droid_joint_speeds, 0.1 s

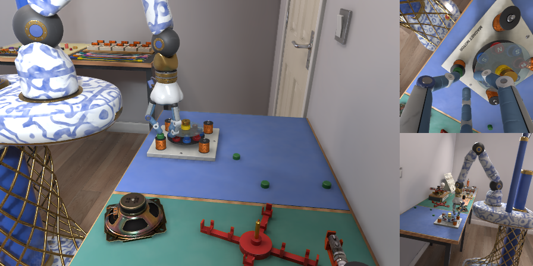R joints -25 32 -15 136 30 16 -30, 362 59 74, -1 0 -100, 98 22 -1, 32, tips 0 -22 145, 21 12 146, -22 13 147. Torso joints 581. Base. Camera 547 -768 471, -10 90 -44, 99 11 1

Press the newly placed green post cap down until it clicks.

[-0.03, 0.02, -0.01, -0.02, 0.02, 0.01, 0.00, 0.76, 0.000, 0.000, 0.000, 0.000, 0.000, 0.000, 0.000, 0.000, 0.000, -0.002, 0.000, 0.000, 0.00]
